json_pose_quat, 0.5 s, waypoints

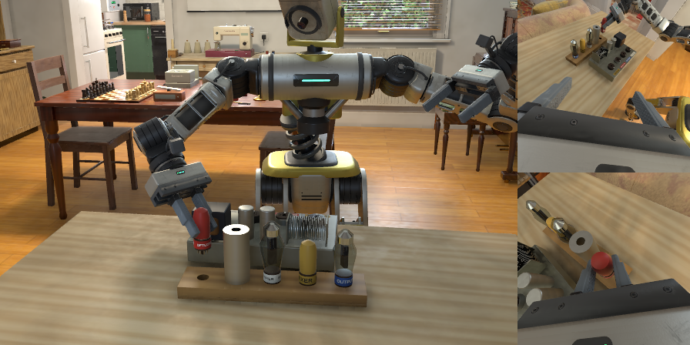R 646 -239 942, 52 50 -69, 70 -72 0, 29. L 406 256 1107, 31 -77 -56, -93 -37 0, 110. Camera 1592 -98 1355, -95 -4 -31, -3 100 -1
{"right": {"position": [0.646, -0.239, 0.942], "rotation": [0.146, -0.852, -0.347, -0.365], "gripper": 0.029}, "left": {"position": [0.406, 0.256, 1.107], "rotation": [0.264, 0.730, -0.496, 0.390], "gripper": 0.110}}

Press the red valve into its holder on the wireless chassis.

{"right": {"position": [0.568, -0.195, 1.016], "rotation": [0.183, -0.808, -0.439, -0.347], "gripper": 0.000}, "left": {"position": [0.405, 0.256, 1.107]}}
